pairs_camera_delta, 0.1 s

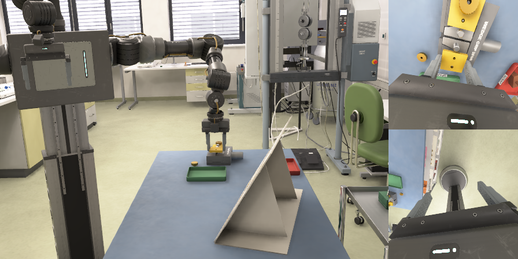R -448 -141 1220, 4 97 25, -90 14 -40, 110. L 93 76 1660, 4 97 25, 99 0 -17, 53. Base. Camera 562, -4 -97 -25

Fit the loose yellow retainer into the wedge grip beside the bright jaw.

R: position x=+0 y=+0 z=+0 | L: position x=-1 y=+4 z=+1 grip=-10 | base forward=+0 left=+0 turn_left=+0.0
